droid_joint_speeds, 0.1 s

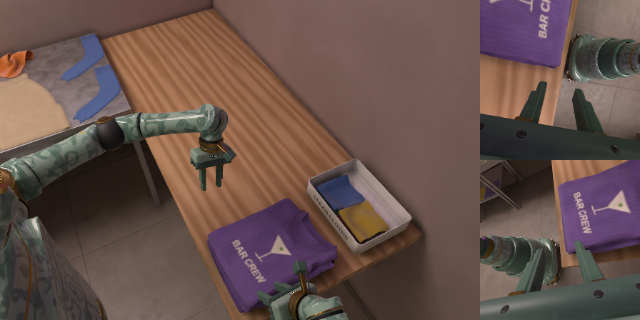R joints 93 39 -102 62 -65 90 76, 544 -186 1051, -19 69 -70, 98 6 -20, 42. L joints 84 27 -70 60 140 -124 -13, 552 177 1057, -23 -30 -93, -97 3 23, 38. Torso joints 388. Base. Camera 337 -487 1984, 28 58 -77, 89 -46 -3

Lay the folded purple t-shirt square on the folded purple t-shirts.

done
